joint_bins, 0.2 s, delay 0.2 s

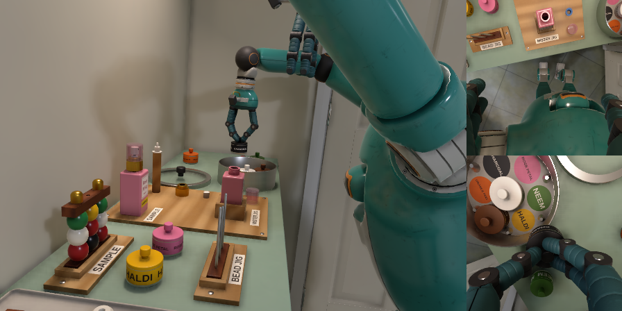R joints 133 75 -92 101 111 -88 57, 511 -220 978, 1 0 -100, 100 -8 1, 3, tips 0 -11 145, 12 6 146, -12 13 147. L joints 157 67 -69 112 -38 106 1, 286 106 1182, 0 0 -100, 0 -100 0, 126, tips 0 75 145, 12 -74 147, -12 -74 147. Torso joints 385. Base. Camera 181 747 1154, 33 -92 -22, -93 -35 8

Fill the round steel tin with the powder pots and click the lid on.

137 113 127 140 132 135 153 0 128 128 128 128 128 128 128 128 128 129 128 128 128 128 128 128 255 128 128 128 128 128 128 128 128 128 127 128 128 128
